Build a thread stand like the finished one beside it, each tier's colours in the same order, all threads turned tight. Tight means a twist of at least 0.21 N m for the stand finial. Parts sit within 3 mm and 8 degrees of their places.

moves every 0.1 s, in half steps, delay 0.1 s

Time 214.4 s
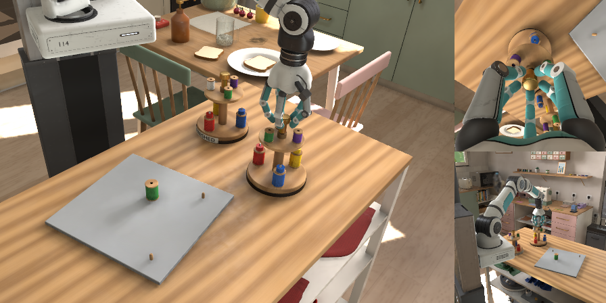C536 R537642483499600500427499568033t500475646i524492646m514520647r486520646l475492646e455540530

R497496501498532499500t500504500i495501500m497496500r503496500l504501500
R497498501500562500500t500504500i495501500m497495500r503496500l504501500
R497498501501584498500t500504500i495501500m499499499r500499500l504501500
R497498501501596498500t500499500i500500499r499500499l502500500
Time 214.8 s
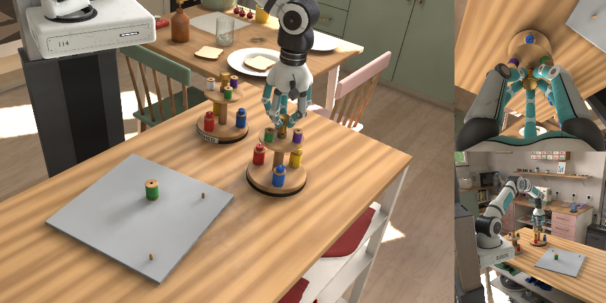C536 R537642483500600500452500588026t500479647i520493647m513516648r488518647l479493646e455540530

R497500501500602500500t500503498i495502497m495494496r503494497l504501498
R497500501500604500500t500506496i490504494m492490494r507490494l508502495
R497498501500604500500t500509496i487505494m490488493r509487493l511503494
R497498501500602500500r508489494
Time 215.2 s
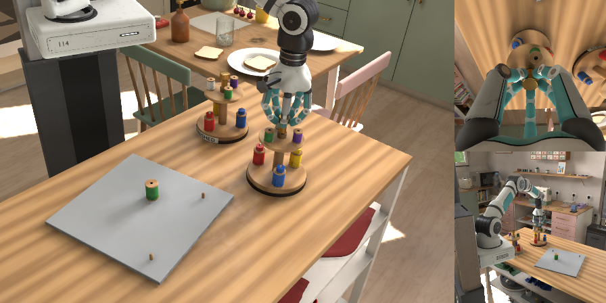C536 R537642483500600500526500597025t500479646i519493646m512516647r488517646l480494646e455540530

R497498501500602500500
R497498501500602500500
R497498501500602500500t500508496
R497498501500604500500
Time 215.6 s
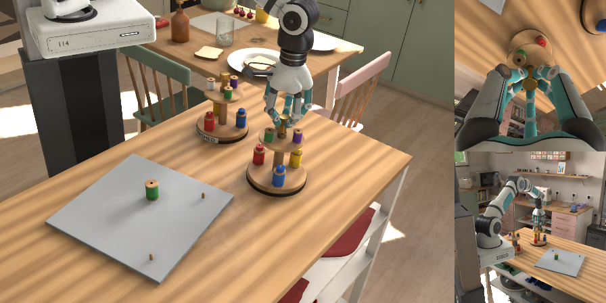C536 R537642483500600500586500552024t500480646i519493647m512516647r488517647l480494646e455540530

R497498501500604500500
R496498500500602500500
R496498500500602500500
R496498500500602500500
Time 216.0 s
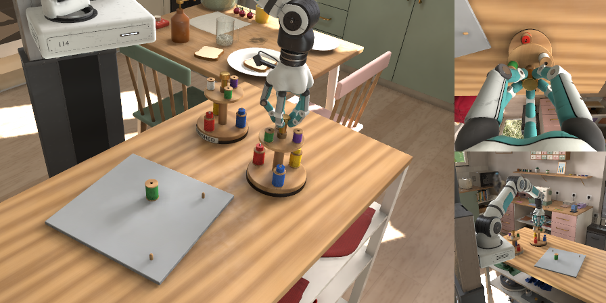C536 R538642483500600500597500477024t500480646i519493647m512516647r488517647l480494646e455540530

R496498500500604500500
R496498500500604500500
R496498500500602500500
R496498500500602500500
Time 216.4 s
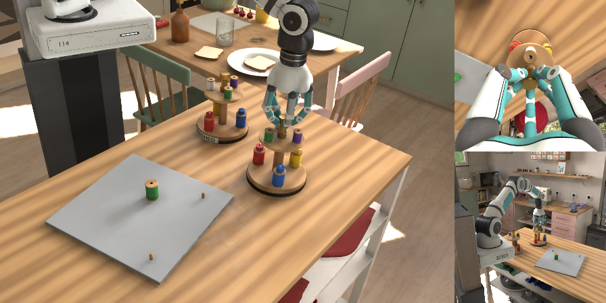C536 R538642483500600501554500416024t500480646i519493647m512516647r489517647l480494646e455540530

R496498502500602500500
R496498502500602500500
R496498502500604500500
R494498501500604500500
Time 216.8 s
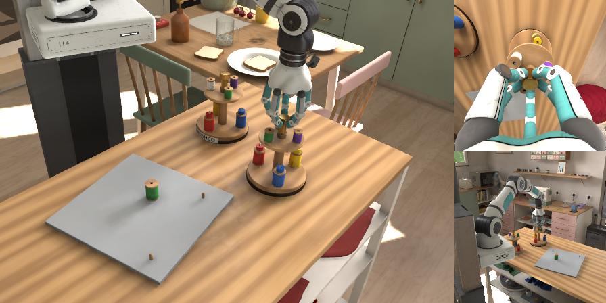C536 R538642483500600500480500402024t500480646i519493647m512515647r489517647l480494646e455540530

R496498502500602500500
R496498502500602500500
R496498502500602500500
R496498502500602500500
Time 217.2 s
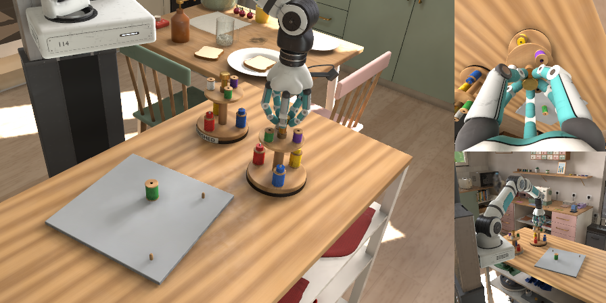C536 R537642482500600500417500444024t500480646i519493647m512515647r489516647l480494646e455540530

R496498502500602500500
R497498501500596500500i488505493m492490494l510504495
R497498501500584500500
R497498501500554500500
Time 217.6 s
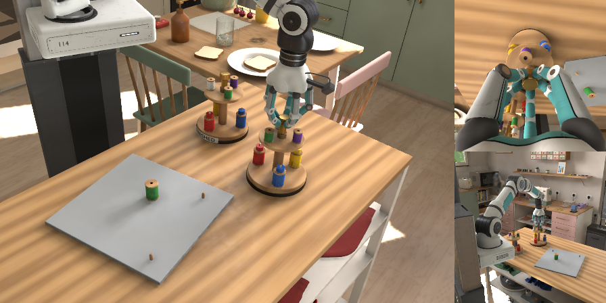C536 R537642482500600500401500513024t500480646i518493646m512515647r488516647l480494646e455540530

R497498501500522500500
hold
hold
R496498502t500506497i492504496m495493496r506493496l507502496
R496498502500498500500t500501499i498501499m499498499r501498499l502501499
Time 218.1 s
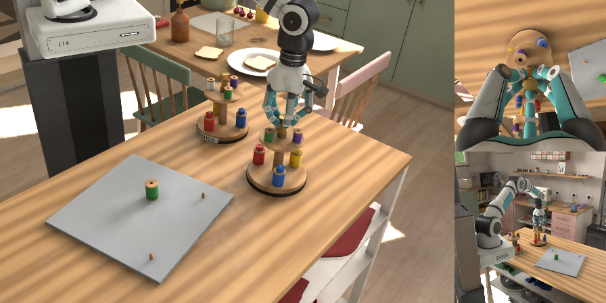C536 R537642482500600500404500530024t500480646i518493646m512515647r488516647l480494646e455540530

Rt500499500i501500500m500501500r500501500l499500500
R496498502501494498500m500501500r499501500
R496498502501470498500t500499500m500501500l499500500
R497498501500442500500i500500499m500501500r499501500l499500500
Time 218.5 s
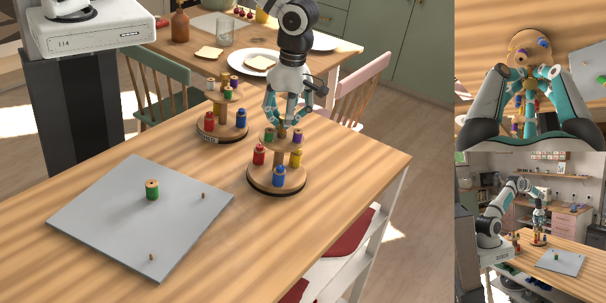C536 R537642483500600500403500525027t500478647i520493647m513517647r488518647l479493646e455540530

R499498502500418500500t500497500i503499500m502503500r498503500l496499500
R499498502500404500500t500492500i508497500m505507500r495506500l493498500
R497496501498400499500t500493500i509497500
R497496501498398499500t500496500i505498500r497504500l496499501
